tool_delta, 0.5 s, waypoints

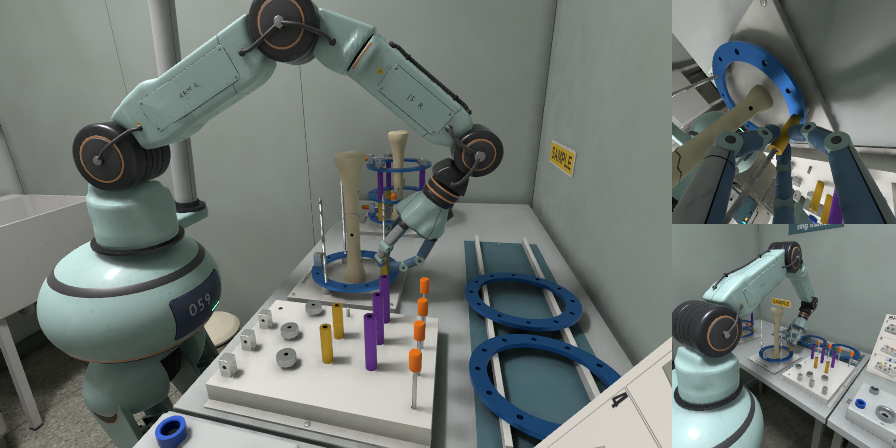R 81 300 636, -55 82 17, 14 29 -95, 12, tips 0 -13 146, 12 7 145, -13 7 146. Base. Camera 349, -2 33 94, 100 6 0

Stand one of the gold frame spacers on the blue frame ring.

R500500500500500500505t500497500i503501500m497502500 B500500500
